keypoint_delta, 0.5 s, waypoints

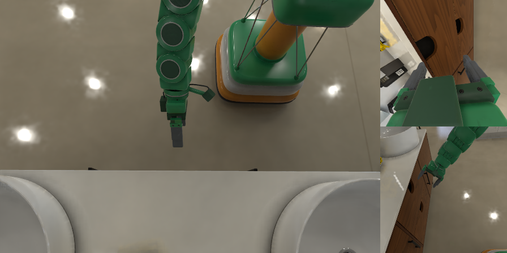R 24 736 183, 9 76 -64, 10 63 77, 94. Camera 994, 7 96 26, 100 -8 0

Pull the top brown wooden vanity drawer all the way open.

R502577425491506503469504506
